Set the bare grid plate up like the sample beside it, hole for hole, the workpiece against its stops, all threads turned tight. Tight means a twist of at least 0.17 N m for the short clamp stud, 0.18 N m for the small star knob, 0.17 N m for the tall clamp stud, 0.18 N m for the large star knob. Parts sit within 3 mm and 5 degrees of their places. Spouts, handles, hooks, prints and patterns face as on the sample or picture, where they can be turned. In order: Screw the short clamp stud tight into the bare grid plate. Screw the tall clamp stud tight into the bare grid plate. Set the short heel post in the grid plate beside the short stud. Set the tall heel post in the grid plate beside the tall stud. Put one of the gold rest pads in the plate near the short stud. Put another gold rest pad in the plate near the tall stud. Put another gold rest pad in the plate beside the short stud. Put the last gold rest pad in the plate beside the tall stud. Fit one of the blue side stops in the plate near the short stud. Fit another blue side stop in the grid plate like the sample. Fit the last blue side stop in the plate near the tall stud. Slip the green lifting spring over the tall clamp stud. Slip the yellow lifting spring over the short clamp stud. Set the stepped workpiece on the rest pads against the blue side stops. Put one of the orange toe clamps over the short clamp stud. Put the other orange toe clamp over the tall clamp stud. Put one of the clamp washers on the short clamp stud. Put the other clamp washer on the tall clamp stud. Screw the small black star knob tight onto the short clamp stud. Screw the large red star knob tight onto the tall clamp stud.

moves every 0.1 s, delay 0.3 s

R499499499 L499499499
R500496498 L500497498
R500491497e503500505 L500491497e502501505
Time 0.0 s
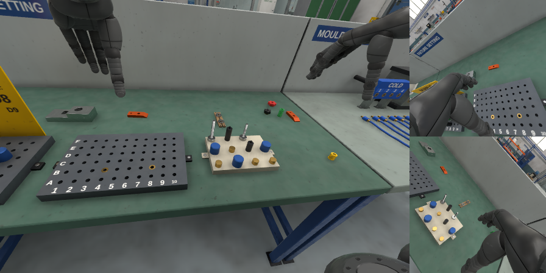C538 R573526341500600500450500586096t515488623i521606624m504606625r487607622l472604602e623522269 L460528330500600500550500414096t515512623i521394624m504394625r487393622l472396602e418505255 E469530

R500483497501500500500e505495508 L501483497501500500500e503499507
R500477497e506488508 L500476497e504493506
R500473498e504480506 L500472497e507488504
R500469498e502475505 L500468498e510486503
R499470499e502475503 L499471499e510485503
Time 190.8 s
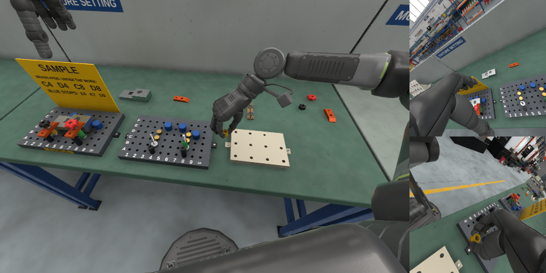C552 R513599337501600499406501467010t515533624i524558626m505559625r490543556l478541551e605540313 L436528332500600500521500402096t515512623i521394624m504394625r487393622l472396602e382517271 E488551

R440499506501504501500e449496521
R441500506500503501500e447498518
R441501506500503501500e444499515
R442503506501503500500
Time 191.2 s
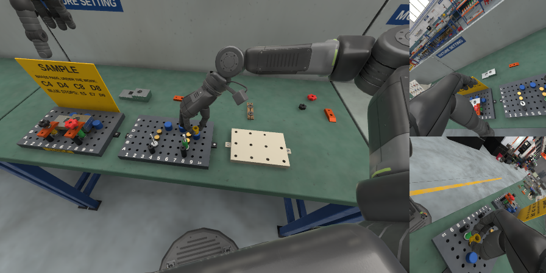C552 R489599340501600500404501471010t515533624i524558626m505559625r490543556l478541551e586536324 L436528331500600500521500402096t515512623i521394624m504394625r487393622l472396602e383517270 E488551

R444505505501503500500
R448509505501503501500
R461511504501503501500e460509502
R477512503e476506500
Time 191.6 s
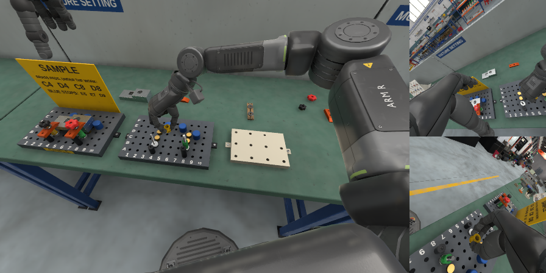C552 R466600343501600500403501475010t515533624i524558626m505559625r490543556l478541551e564536331 L436528331500600500521500402096t515512623i521394624m504394625r487393622l472396602e383517270 E488551

R491509501
R499504500
hold
hold
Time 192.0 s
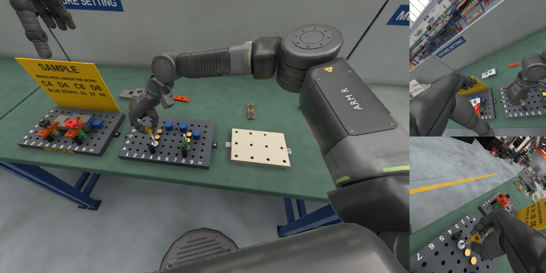C552 R452605344501600500402501478010t515533624i524558626m505559625r490543556l478541551e549539332 L436528331500600500521500402096t515512623i521394624m504394625r487393622l472396602e383517270 E488551

hold
hold
hold
R502499499
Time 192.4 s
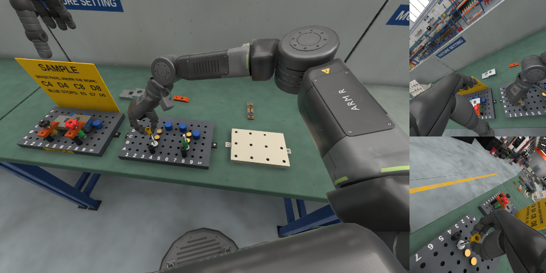C552 R452605344500600500402500478010t515533624i524558626m505559625r490543556l478541551e547540332 L436528331500600500521500402096t515512623i521394624m504394625r487393622l472396602e383517270 E488551

R504499499
hold
hold
hold
hold
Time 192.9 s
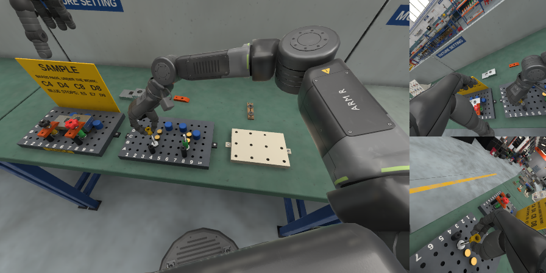C552 R452606344500600500402500478010t515533624i524558626m505559625r490543556l478541551e548540332 L436528331500600500521500402096t515512623i521394624m504394625r487393622l472396602e383517270 E488551

R501500498
R502502498
R503503498
R502503499
R501503499
R501504499
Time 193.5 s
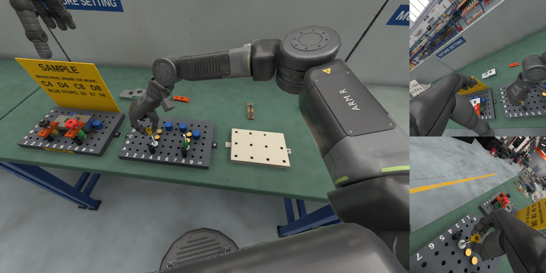C552 R452606344500600500402500478010t515533624i524558626m505559625r490543556l478541551e548540332 L436528331500600500521500402096t515512623i521394624m504394625r487393622l472396602e383517270 E488551

R501504499
R501504499
R501505499
R502505499
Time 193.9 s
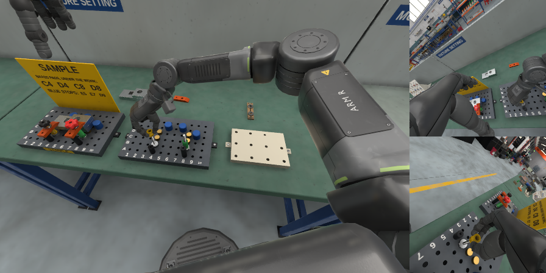C552 R453608344500600500402500478010t515533624i524558626m505559625r490543556l478541551e548541332 L436528331500600500521500402096t515512623i521394624m504394625r487393622l472396602e383517270 E488551

R502506499
R501505499
R501505499
R501505499
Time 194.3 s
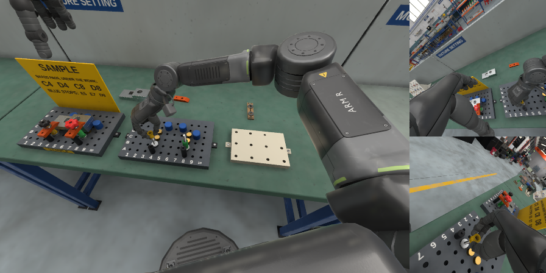C552 R453610344500600500402500478010t515533624i524558626m505559625r490543556l478541551e548543332 L436528331500600500521500402096t515512623i521394624m504394625r487393622l472396602e383517270 E488551

R502505500
R501505500
R501505499
R501506499
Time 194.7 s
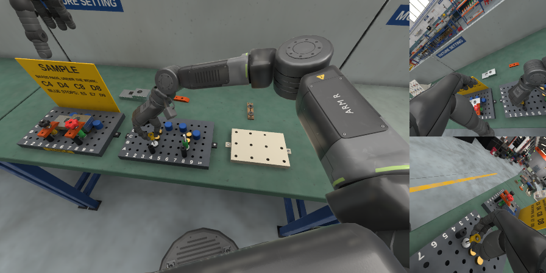C552 R453613344500600500402500478010t515533624i524558626m505559625r490543556l478541551e548544332 L436528331500600500521500402096t515512623i521394624m504394625r487393622l472396602e383517270 E488551

R501506499
R501505499
R501505499
R502505500
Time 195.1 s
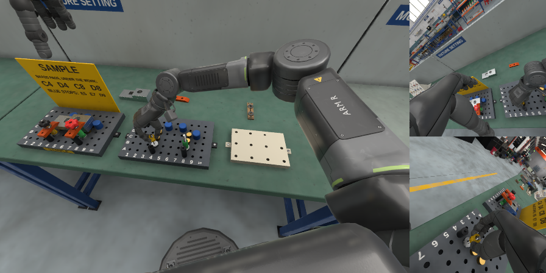C552 R453615344500600500402500478010t515533624i524558626m505559625r490543556l478541551e548546332 L436528331500600500521500402096t515512623i521394624m504394625r487393622l472396602e383517270 E488551

R502505500
R501505499e498502500
R501505499e497501500
R501505499
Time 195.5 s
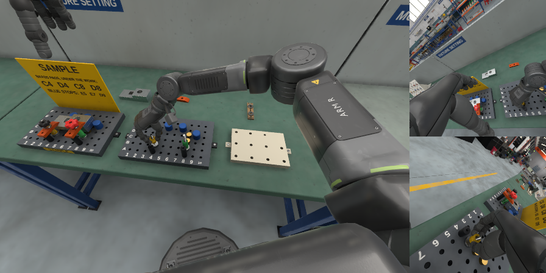C552 R453618344500600500402500478010t515533624i524558626m505559625r490543556l478541551e547547332 L436528331500600500521500402096t515512623i521394624m504394625r487393622l472396602e383517270 E488551

R501504499
R501504499
hold
hold
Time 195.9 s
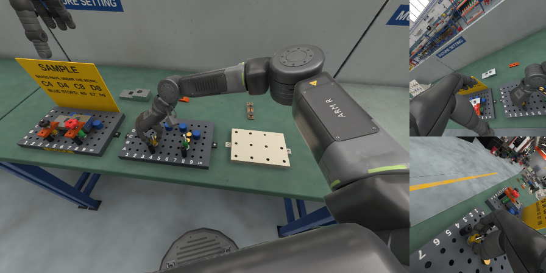C552 R453620344500600500402500478010t515533624i524558626m505559625r490543556l478541551e547548332 L436528331500600500521500402096t515512623i521394624m504394625r487393622l472396602e383517270 E488551

Rt502513496m501496498
Rt501506499i499496499m500498500
R501499499t500499500i500501500m499500500
R501498499m499501500
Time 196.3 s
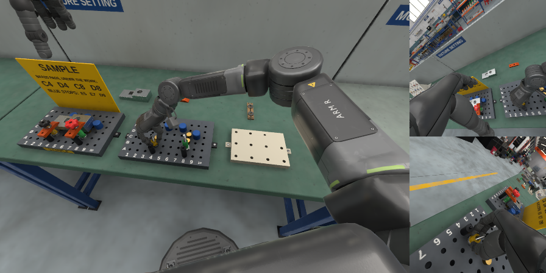C552 R453621344500600500402500478010t515533624i524558626m505559625r490543556l478541551e547549332 L436528331500600500521500402096t515512623i521394624m504394625r487393622l472396602e383517271 E488551

R502491499t500499500i500502500m500502500
R501482499t500498500i500502500m500503500
R501468499t500496500i500504500m500504500
R501459499t501493500i500509500m501508500r500498504l500500503e503477499
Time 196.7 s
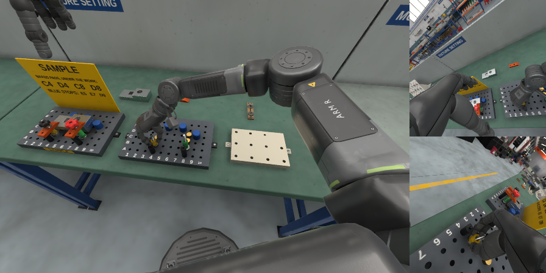C552 R453621344500600500402500478013t514531625i524559626m505560625r490543556l478541551e547549332 L436528331500600500521500402096t515512623i521394624m504394625r487393622l472396602e383517270 E488551

R502454500t501495500m501506500r500499504l500499503e503474498
R501456499499500500500i499505500r500498507l501498506e502476497
R501464499
R501476499r500500504l500500503
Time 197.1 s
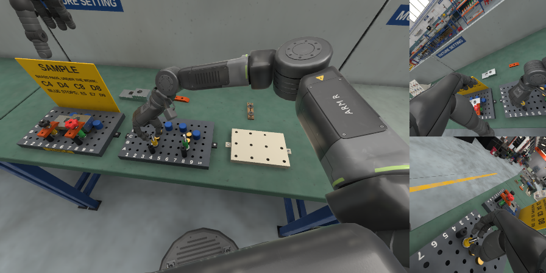C552 R453611344500600501402500478021t514528625i524563626m505564625r490543556l478541552e548543332 L436528331500600500521500402096t515512623i521394624m504394625r487393622l472396602e383517270 E488551

R501487499r500500502l500500502
R501494500r500500502l500500502
hold
Rt500501500
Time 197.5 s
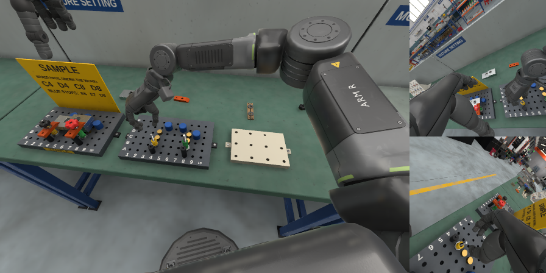C552 R453597344500600500402500478029t515525625i523569626m506568625r490541563l479540557e549536331 L436528331500600500521500402096t515512623i521394624m504394625r487393622l472396602e383517271 E488551

Rr500499501
B501501502
B505505509
B512512520
B518519532
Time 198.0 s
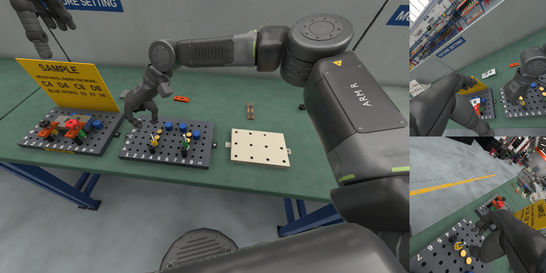C552 R453596344500600500402500478028t515525625i523569626m506568625r490541565l478539559e549535331 L436528331500600500521500402096t515512623i521394624m504394625r487393622l472396602e383517270 E488551

B524525542
B529531551
B533536560
R499499499 B536541567
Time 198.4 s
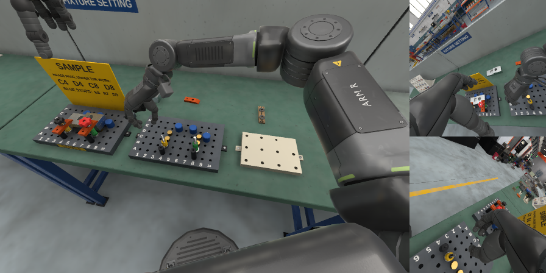C552 R452596344500600500402500478028t515525625i523569626m506568625r490540566l478540559e550535330 L436528332499600500521500402096t515512623i521394624m504394625r487393622l472396602e383517272 E488551

B540545573
B542548578
B543549581
B544551583
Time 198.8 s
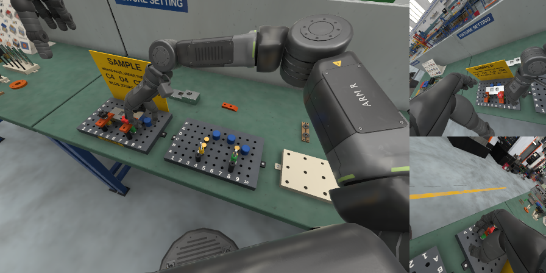C552 R452596344500600499402500478028t515525625i523569626m506568625r490540566l478540559e553535328 L436528332500600500521500402096t515512623i521394624m504394625r487393622l472396602e386517272 E488551

B545551584
B544551582
B542548579
B540546574
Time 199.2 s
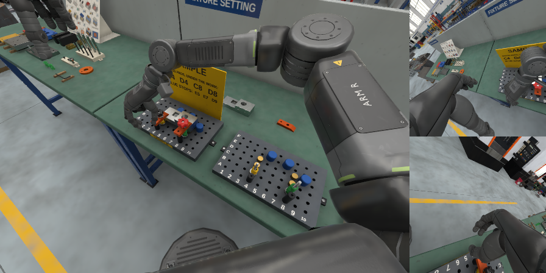C552 R453596344500600500402500478028t515526625i523569626m506568625r490540566l478540559e555535327 L436528331500600500521500402096t515512623i521394624m504394625r487393622l472396602e386517271 E488551

B537542569
B534538562
B530532554
B526527546
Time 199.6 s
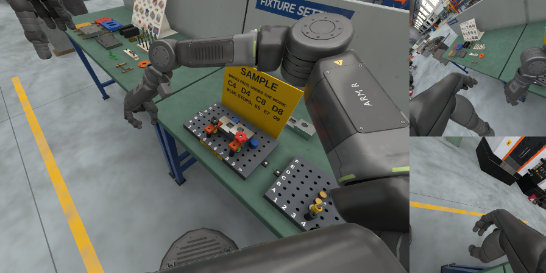C552 R453596343500600500402500478028t515526625i523569626m506568625r490540566l478540559e555535327 L436528331500600500521500402096t515512623i521394624m504394625r487393622l472396602e387517271 E488551

B520521536
B514515525
B508508514
hold
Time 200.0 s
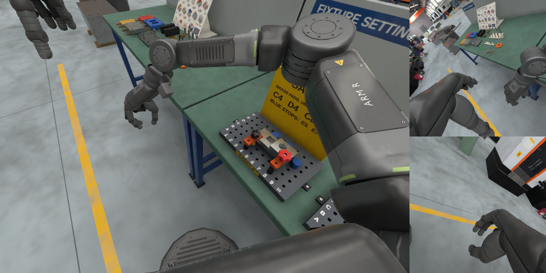C552 R453596343500600500402500478028t515526625i523569626m506568625r490540566l478540559e553535329 L437528331500600500521500402096t515512623i521394624m504394625r487393622l472396602e386517271 E488551

hold
hold
hold
hold
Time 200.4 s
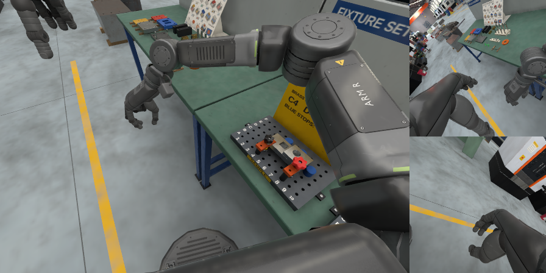C552 R454596343500600500402500478028t515526625i523569626m506568625r490540566l478540559e551535331 L437528331500600500521500402096t515512623i521394624m504394625r487393622l472396602e384517270 E488551

hold
hold
hold
hold
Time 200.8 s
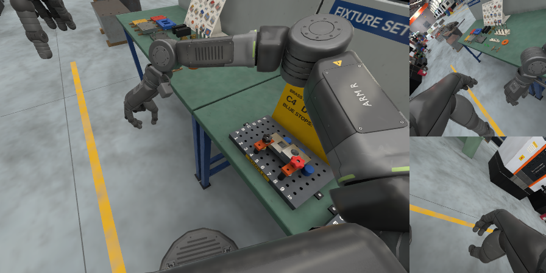C552 R453596344500600500402500478028t515526625i523569626m506568625r490540566l478540559e549535331 L436528332500600500521500402096t515512623i521394624m504394625r487393622l472396602e383517270 E488551

hold
hold
E494500
E475497
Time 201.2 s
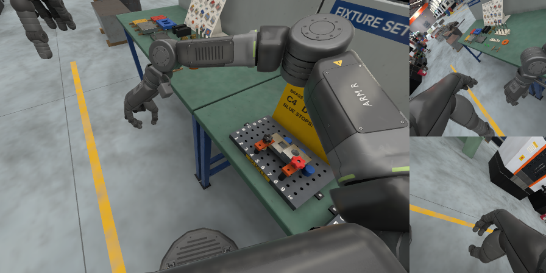C552 R453596344500600500402500478028t515526625i523569626m506568625r490540566l478540559e549535331 L436528331500600500521500402096t515512623i521394624m504394625r487393622l472396602e383517270 E488551

E445493
E411488
E380484
E359481
E349479
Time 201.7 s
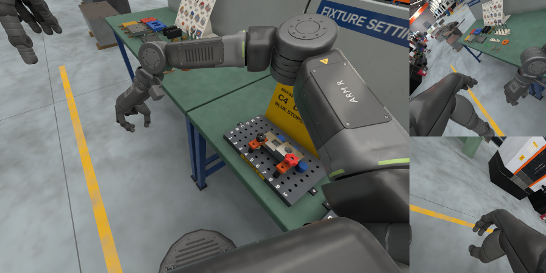C551 R444596340500600500405500470028t515526625i523569626m506568625r490540566l478540559e541535335 L428528326500600500529500404096t515512623i521394624m504394625r487393622l472396602e380518261 E483551

E352479
E366481
E391485
E425490
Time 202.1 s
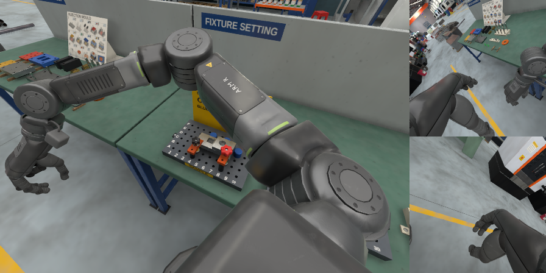C547 R398597295500600500433500425028t515526625i523569626m506568625r490540566l478540559e484537341 L392529276500600500574500433096t515512623i521394624m504394625r487393622l472396602e384519195 E452547

hold
hold
hold
hold
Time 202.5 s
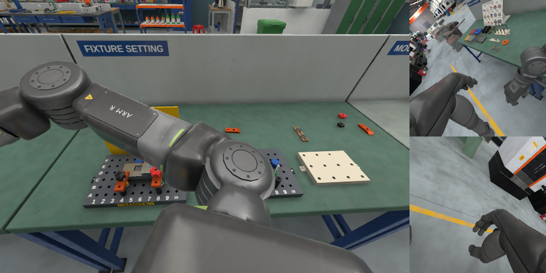C542 R381599238500600500478500403028t515526625i523569626m506568625r490540566l478540559e434538320 L385531218500600500597500477096t515512623i521394624m504394625r487393622l472396602e417520143 E423542

hold
hold
hold
R504491509t500495500i500505500m500505500
R506483519t500489500i500510500m500511500
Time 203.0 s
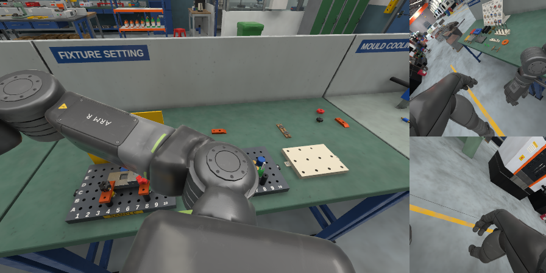C542 R381599231500600500484500401028t515526625i523569626m506568625r490540566l478540559e429538315 L386531211500600500599500483096t515512623i521394624m504394625r487393622l472396602e423520138 E420542

R509471532500500501500t500484500i500515500m500515500
R512465541t500482500i500517500m500517500e520484534
R514461547t500485500i500514500m500514500e524482536
R515461549e526484535
R515463548e528487534
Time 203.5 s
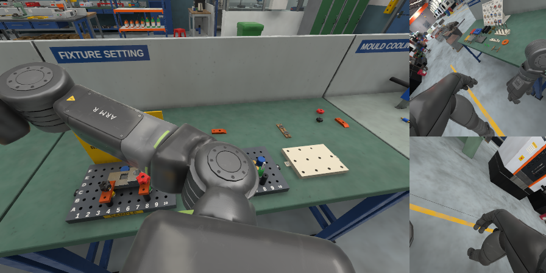C542 R383593237500600500484500401047t515516625i523578626m506578625r490540566l478540559e432535322 L386531211500600500599500483096t515512623i521394624m504394625r487393622l472396602e423520139 E420542

R514463548500501499500
R514464549
R514466550500501499500
R515467551500502500500e530494526
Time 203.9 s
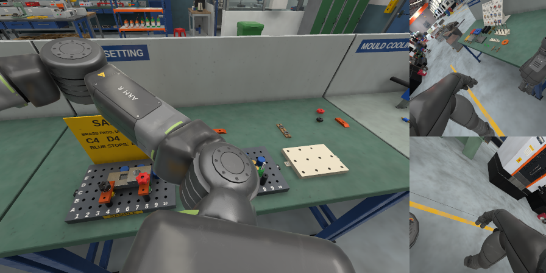C542 R388579255499600500484500401075t515502625i523591626m506592625r490540566l478540559e442529335 L386531211500600500599500483096t515512623i521394624m504394625r487393622l472396602e422520138 E420542

R515468552e531494524
R515470552501502500500e530495521
R515472553501503499500e528499519
R516474554501504499500e529500518
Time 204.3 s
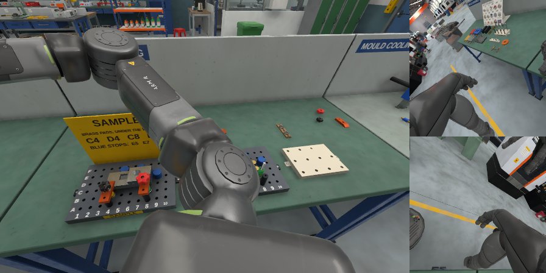C542 R393566275500600499482499402075t515501625i523592626m506592625r490540566l478540559e454527347 L386531211500600500599500483096t515512623i521394624m504394625r487393622l472396602e423520138 E420542

R516475554500503500500e529501517
R517478555500504500500
R517479555500504500500
R517483556501505499500
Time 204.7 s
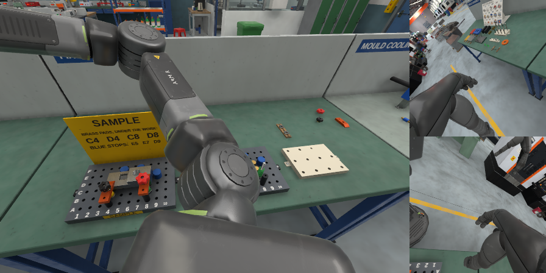C542 R398555295500600500478500402075t515501625i523592626m506592625r490540566l478540559e465526355 L386531211500600500599500483096t515512623i521394624m504394625r487393622l472396602e422520138 E420542

R517485556501505500500e522504510
R517489557501505500500e522504509
R518492557500505500500e521505508
R519496557500506499500e518506507
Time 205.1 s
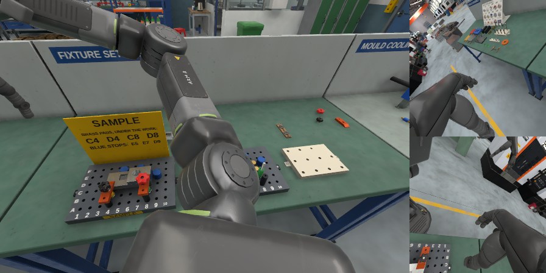C542 R404548314499600499474499404075t515501625i523592626m506592625r490540566l478540559e476528361 L386531211500600500599500483096t515512623i521394624m504394625r487393622l472396602e422520138 E420542

R519500558501507499500e516508507
R519504558501507500500e515508507
R519508556501506500500e516508505
R520514554501506500500
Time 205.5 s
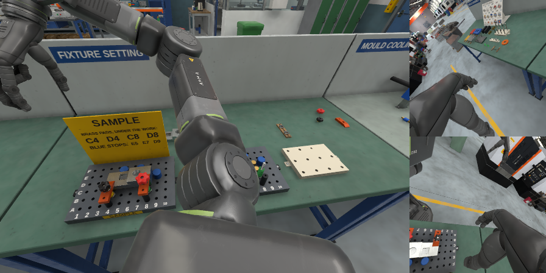C542 R411544340500600499466499406075t515501625i523592626m506592625r490540566l478540559e484530364 L386531211500600500599500483096t515512623i521394624m504394625r487393622l472396602e422520138 E420542

R520517553501506500500
R520521551500506500500
R520526550500506500500
R521532547501505499500
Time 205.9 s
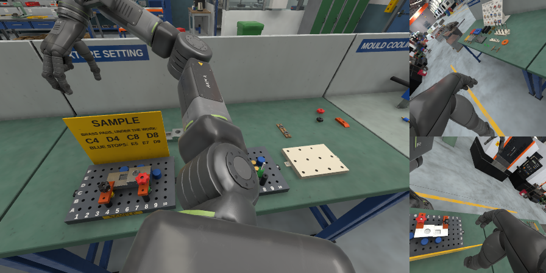C542 R418547363500600500457499410075t515501625i523592626m506592625r490540566l478540559e490534367 L386531211500600500599500483096t515512623i521394624m504394625r487393622l472396602e422520138 E420542

R521534544501504500500
R521538540
R522541537
R522544532e505509502
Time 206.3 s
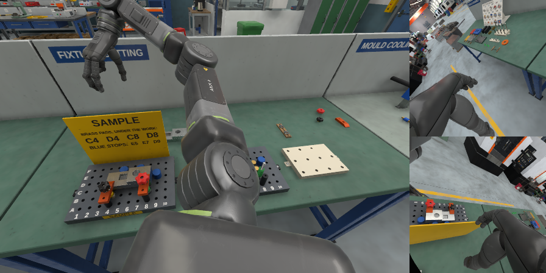C542 R426557383500600499450499413075t515501625i523592626m506592625r490540566l478540559e494538368 L386530211500600500599500483096t515512623i521394624m504394625r487393622l472396602e422520138 E420542

R522546529501499500500
R523548525501496500500
R525551521501494500500
R526552516500490500500
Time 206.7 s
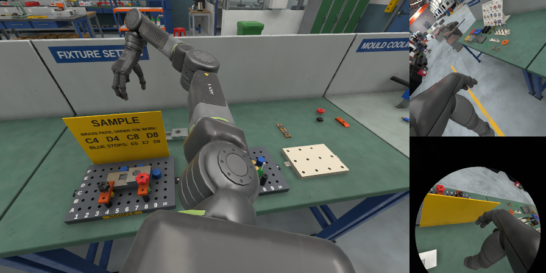C542 R435574398500600499449499414075t515501625i523592626m506592625r490540566l478540559e496543369 L386530210500600500599500483096t515512623i521394624m504394625r487393622l472396602e422520137 E420542

R527552512500487500500
R527548505501484500500
R528543500501482500500
R526535495500480500500
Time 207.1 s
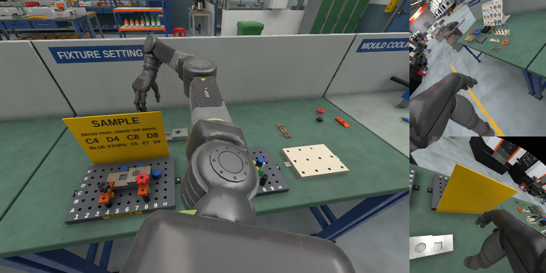C542 R443592406500600500454500411075t515501625i523592626m506592625r490540566l478540559e496549369 L386531210500600500599500483096t515512623i521394624m504394625r487393622l472396602e422520137 E420542

R523526493500480500500
R515514494500487500500
hold
R501499498500499500500
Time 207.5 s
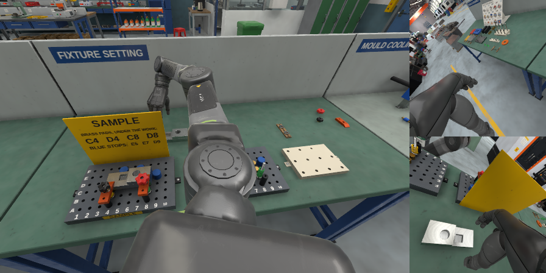C542 R453611409500600500474500403075t515501625i523592626m506592625r490540566l478540559e496554369 L386531210500600500599500483096t515512623i521394624m504394625r487393622l472396602e422520137 E420542

hold
hold
R507502494500492500500
R515507489501485500500
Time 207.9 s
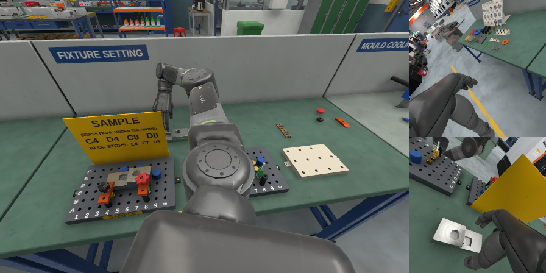C542 R458616407500600500489500401075t515501625i523592626m506592625r490540566l478540559e497555370 L386531210500600500599500483096t515512623i521394624m504394625r487393622l472396602e422520137 E420542

R521510488501482500500
R521511491500484500500
R514514495500490499500
R506515498
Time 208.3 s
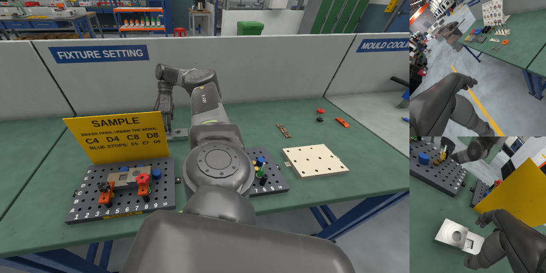C542 R460617406500600500496500400075t515501625i523592626m506592625r490540566l478540559e500555370 L386531210500600500599500483096t515512623i521394624m504394625r487393622l472396602e422520137 E420542

R501511499500500500500
hold
hold
R500498499
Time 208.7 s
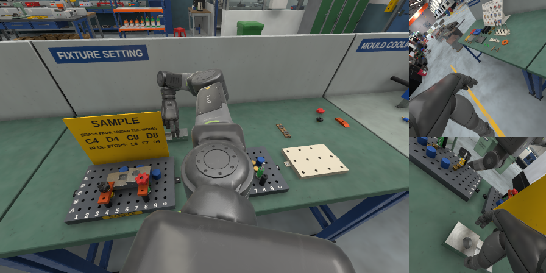C542 R466622403500600500514500401075t515501625i523592626m506592625r490540566l478540559e504556370 L386531210500600500599500483096t515512623i521394624m504394625r487393622l472396602e422520137 E420542

hold
R499502500t500504500i500498500m500495500
R498510500
R497514501500501500500m500495500
R498512500t500504500i500498500m500495500
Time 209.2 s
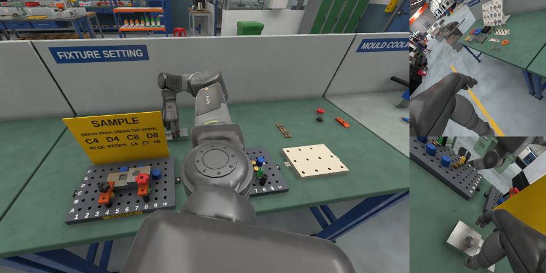C542 R466625403500600500513500401075t515501625i523592626m506592625r490540566l478540559e503556370 L386531210500600500599500483096t515512623i521394624m504394625r487393622l472396602e422520137 E420542

R500506499m500495500
Rt500504500m500495500
R501499499t500503500i500498500m500495500
Rt500503500m500495500
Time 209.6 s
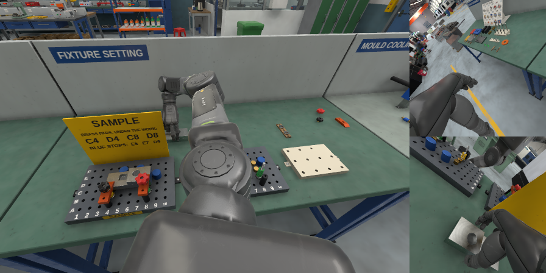C542 R466629404500600500512500401068t515505625i523590626m506586625r490540566l478540559e500558370 L386531210500600500599500483096t515512623i521394624m504394625r487393622l472396602e422520137 E420542

Rt500503500m500495500
Rt500504500i500498500m501500500
Rt500499500m500501500
Ri500498500
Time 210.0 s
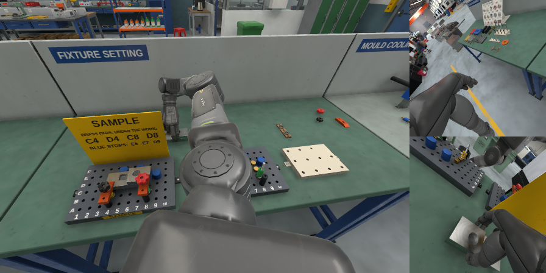C542 R466630404500600500512500401059t515509625i523587626m506580626r490540566l478540559e500558370 L386531210500600500599500483096t515512623i521394624m504394625r487393622l472396602e422520137 E420542

Ri500498500
Ri500497500
hold
Ri500497500
R500494499i500497500
R500485499i500496500
R500473499i500496500
R500463499t500501500i500500499m500499500
